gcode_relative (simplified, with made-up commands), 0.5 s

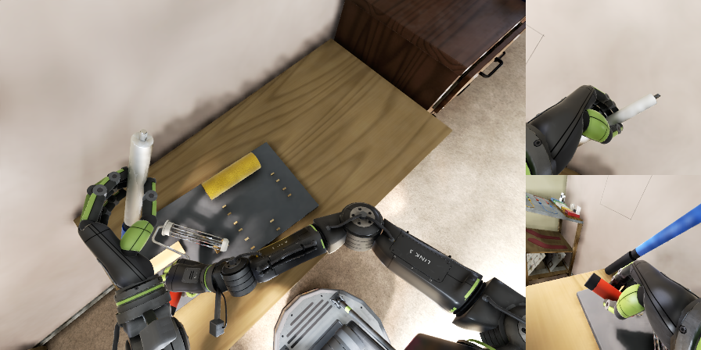R 533 235 889, 10 41 -91, 77 55 33, 25, tips 16 27 124, 20 67 126, 4 67 125, -13 66 121, -27 62 109. L 613 108 1298, 61 -79 -9, -74 -53 -41, 18, tips 15 -30 124, 21 -64 125, 4 -63 125, -12 -62 122, -27 -61 109. Base. Camera 387 64 1668, 29 -25 -92, -66 -76 0

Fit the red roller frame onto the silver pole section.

T1 G91 G1 X-2.2 Y-0.1 Z28.5 A11.1 B-15.4 C-6.0 S9.7
T2 G91 G1 X-0.1 Y-0.3 Z0.1 A0.0 B0.0 C0.0 S3.5
